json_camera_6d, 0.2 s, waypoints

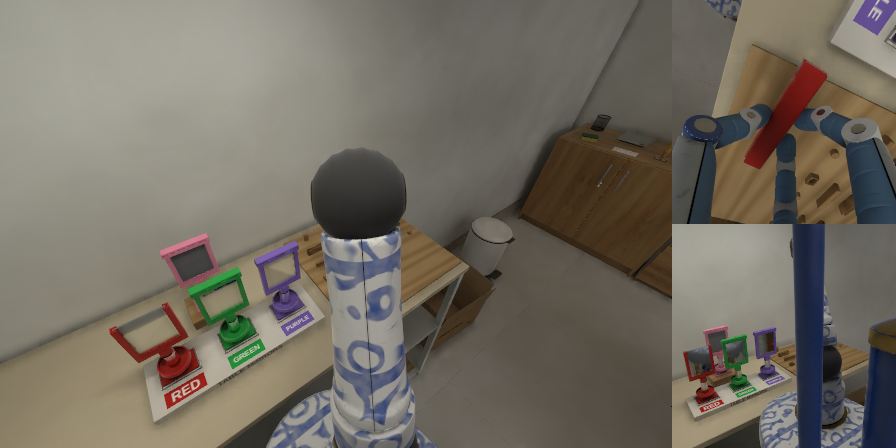R 46 176 780, 0 76 65, -51 -56 66, 21, tips 0 -21 147, 13 10 145, -14 10 145. Base. Camera 1618, 0 -76 -65
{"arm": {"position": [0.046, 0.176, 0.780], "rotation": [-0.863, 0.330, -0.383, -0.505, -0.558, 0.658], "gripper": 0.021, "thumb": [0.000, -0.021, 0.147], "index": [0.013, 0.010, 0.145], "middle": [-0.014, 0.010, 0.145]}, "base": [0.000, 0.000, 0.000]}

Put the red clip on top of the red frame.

{"arm": {"position": [0.006, 0.161, 0.749], "rotation": [-0.860, 0.330, -0.390, -0.511, -0.549, 0.661], "gripper": 0.006, "thumb": [0.000, -0.012, 0.144], "index": [0.010, 0.005, 0.143], "middle": [-0.010, 0.005, 0.143]}, "base": [0.000, 0.000, 0.000]}
